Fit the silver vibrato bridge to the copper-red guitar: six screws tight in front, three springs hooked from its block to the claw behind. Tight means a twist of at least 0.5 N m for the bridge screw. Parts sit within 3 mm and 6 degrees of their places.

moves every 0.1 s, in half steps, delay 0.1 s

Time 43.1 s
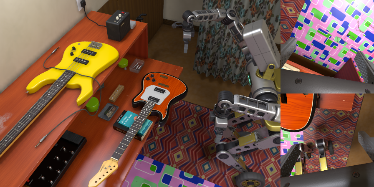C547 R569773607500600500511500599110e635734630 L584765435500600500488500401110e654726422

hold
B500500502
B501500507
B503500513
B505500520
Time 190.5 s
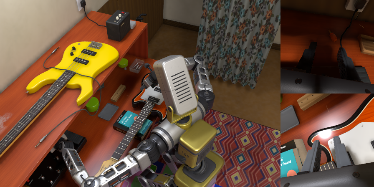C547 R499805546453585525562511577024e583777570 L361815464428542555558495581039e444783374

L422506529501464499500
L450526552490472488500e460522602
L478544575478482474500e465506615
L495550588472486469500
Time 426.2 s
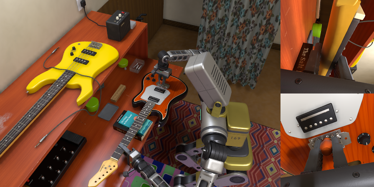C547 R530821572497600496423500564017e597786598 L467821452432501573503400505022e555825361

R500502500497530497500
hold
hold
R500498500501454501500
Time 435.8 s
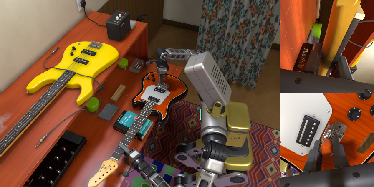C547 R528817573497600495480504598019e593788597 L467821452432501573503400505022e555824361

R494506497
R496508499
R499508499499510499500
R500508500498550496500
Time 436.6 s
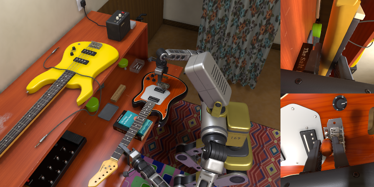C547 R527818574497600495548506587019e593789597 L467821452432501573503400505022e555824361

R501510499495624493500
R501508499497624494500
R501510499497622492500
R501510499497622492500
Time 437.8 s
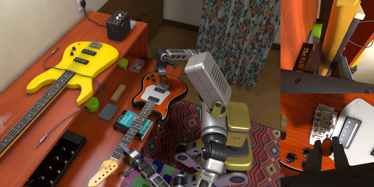C547 R528818573497600495495495400019e594787598 L467821452432502573503400505022e555824361

R497508497498622493500
R497508497497622492500
R497508497497624492500
R499508499497624492500
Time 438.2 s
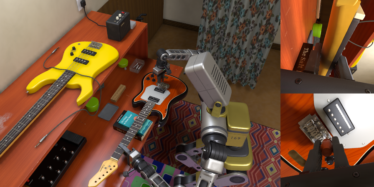C547 R528818573497600495426494433019e594788597 L467821452432502573503400505022e555824361

R497508500497622492500
R497508500497622492500
R497508500497624492500
R497508500497624492500
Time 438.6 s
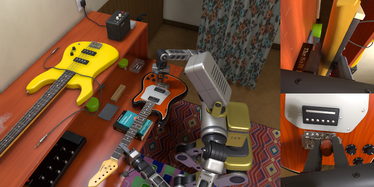C547 R528818573497600495401497516019e593788597 L467821452432502573503400505022e555824361

R499508501497616492500
R500508500497574494500
hold
R500508500500508497500
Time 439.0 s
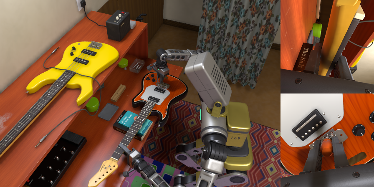C547 R527818573497600495438502579019e593788597 L467821452432502573503400505022e555824361

hold
hold
R501506499500482500500
R501506499500460500500
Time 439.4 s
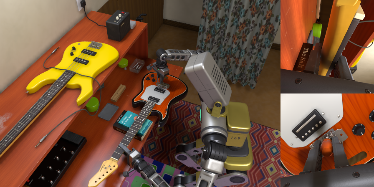C547 R527818573497600495439502579019e593788597 L467821452432502573503400505022e555824361

R501504499501448501500
R500504497501442501500
R500500497503422503500
R503496497503400506500
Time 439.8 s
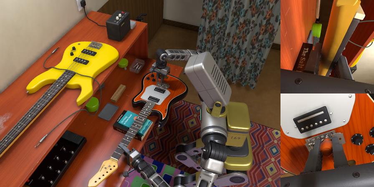C547 R527818573498600495413501549018e593788597 L467821452432501573504400505022e555824361

R503494500505388507500
R501498501503390506500
R500500500503390506500
R500500500503390506500
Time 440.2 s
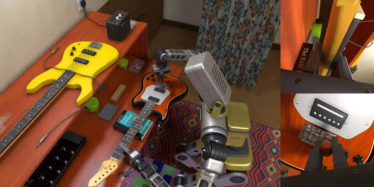C547 R528818573497600495405496470017e593788597 L467821452432501573503400505022e555824361

R501500501503388506500
R501500501503388506500
R501500501503390506500
R499500501503390506500
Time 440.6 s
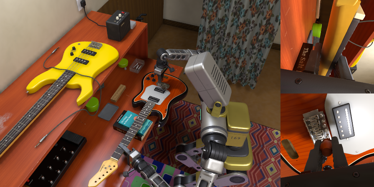C547 R528817573497600495450495414017e594788597 L467821452432501573503400505022e555824361

R499502501502390504500
R499502501502388504500
R499500501503388506500
R499500501503390506500
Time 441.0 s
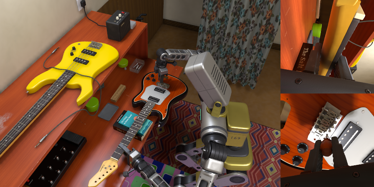C547 R528818573498600495531496405017e594788597 L467821452432501573503400505022e555824361

R499500501503390506500
R499500501503390506500
R497500500503390506500
R497500500502388504500
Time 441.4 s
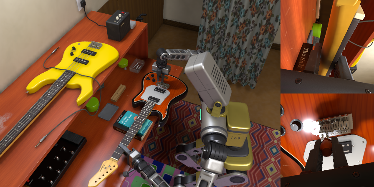C547 R528818574497600496595501468017e594788597 L467821452432501573503400505022e555824361

R497500500502388504500
R497500500503390506500
R497500500503390506500
R497500497503388506500
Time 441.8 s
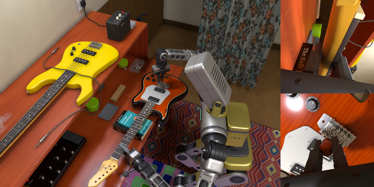C547 R527817574497600495587505549017e593789597 L467821452432501573503400505022e555824361

R497500497503388506500
R500502497503390506500e504490501
R500504497502390504500
R499506499502404504500
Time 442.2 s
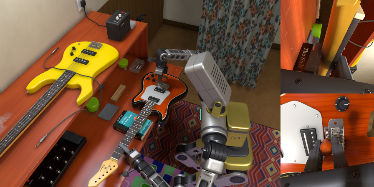C547 R527818573497600495531505595017e593788597 L467821452432501573503400505022e555824361

R500508500500484500500
R500506500498572496500
R500506503498614493500
R501506501498622493500
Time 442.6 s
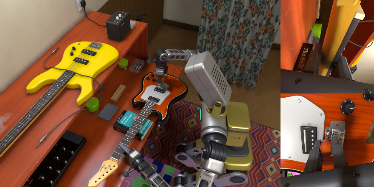C547 R527818573497600495527506596017e593788597 L467821452432501573503400505022e555824361

R501506501498624493500
R501506501498626493500
R503506500498626493500
R503506500498624493500
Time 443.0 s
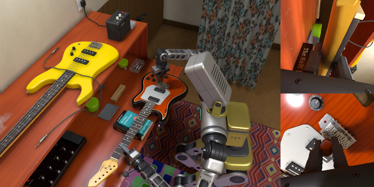C547 R527818574497600495592505539017e594787597 L467821452432501573503400505022e555824361

R501506499497624492500
R503506497497624492500
R503504497497624492500
R501504496497624492500
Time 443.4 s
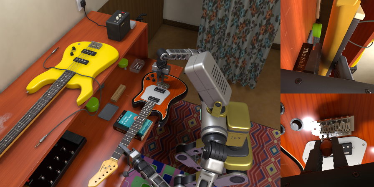C547 R528819574496600495593501463017e595786598 L467821452432502573503400505022e555824361

R501504496497626492500
R501504496497626492500
R500504494495624490500
R498504496495624490500
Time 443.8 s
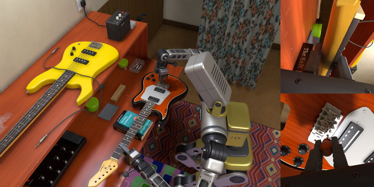C547 R528819573496600495518496402017e596786598 L467821452432502573503400505022e555824361

R498504496497624492500
R498504496497624492500
R497504497495624493500
R497504497495624493500
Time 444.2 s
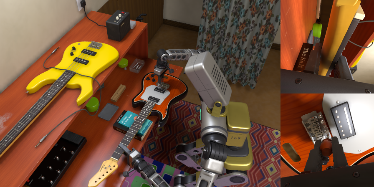C547 R528819573497600496443495418017e595786598 L467821452432502573503400505022e555824361

R497504497495626493500
R496504499495626493500
R496504499495624493500
R494504500495624493500e499496501
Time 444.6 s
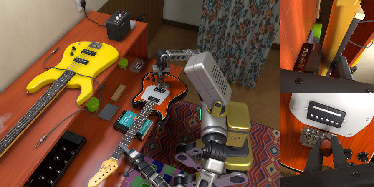C547 R528819572497600496400497504017e594787597 L467821452432502573503400505022e555824361

R496504502495624493500
R496504502497618494500
R499504501497576497500
R499504501499530499500
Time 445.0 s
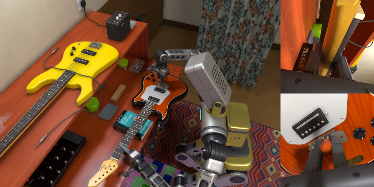C547 R527819573497600496431501572017e593787598 L467821452432502573503400505022e555825361

hold
hold
R500500500500456503500
R501494501502406504500
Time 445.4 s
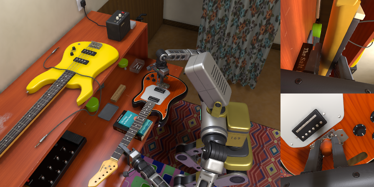C547 R527819573497600495436502577017e593787598 L467821452432501573503400505022e555825361

R501494501503384506500
R501498499503382506500
R501500499503380506500
R500500500503380506500
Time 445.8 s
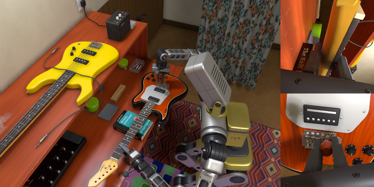C547 R528818573498600495400498502017e594787598 L467821452432501573503400505022e555825361

R500500500503382506500
R501500501502382507500
R501500501502382507500
R501500501503382506500
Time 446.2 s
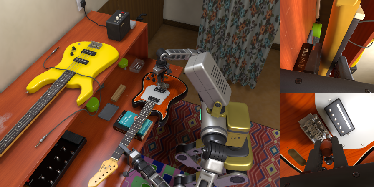C547 R528818573497600495436494423017e594786598 L467821452432501573503400505022e555825361

R499500501503380506500
R499500501503380506500
R499500501502382507500
R499500501502382507500
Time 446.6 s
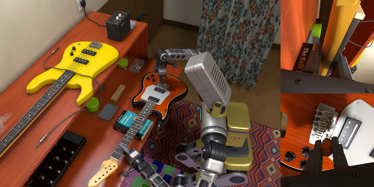C547 R528818573498600495521496402017e594787598 L467821452432501573503400505022e555825361

R499500501503382506500
R499500501503382506500
R499500501503380506500
R497502500503380506500
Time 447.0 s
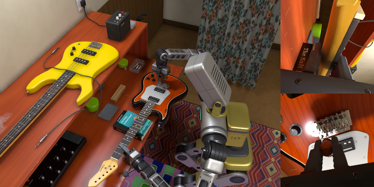C547 R528818574498600495589500455017e594787598 L467821452432501573503400505022e555825361

R497502500503382506500
R497500500503382506500
R499500499502382507500
R499500499502382507500
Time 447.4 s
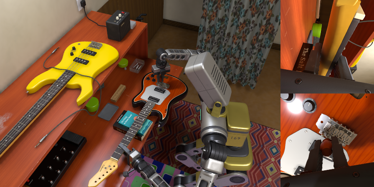C547 R527818574497600495591504542017e593787597 L467821452432501573503400505022e555825361

R499500499503380506500
R497500497503380506500
R499502499503382506500
R499506499503398506500
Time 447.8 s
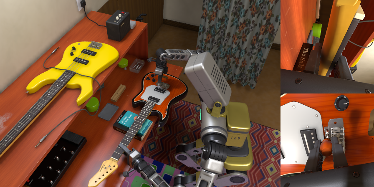C547 R527818573497600495524506597017e593788597 L467821452432501573503400505022e555825361

R500508500501480501500
R500506500498570496500
R501504501498612493500
R501504501498622493500
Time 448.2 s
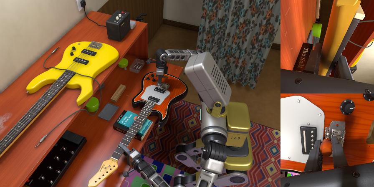C547 R527819573497600495527506596017e593788597 L467821452432501573503400505022e555825361

R501504501498624493500
R503504500497624492500
R503504500497624492500
R501504499498624493500
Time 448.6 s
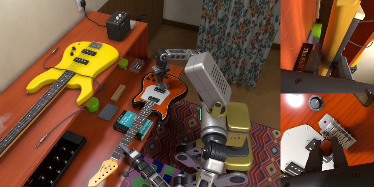C547 R527819574497600495592505539017e594787598 L467821452432501573503400505022e555825361

R503504497497624492500
R503504497497624492500
R501504496497624492500
R501504496497624492500
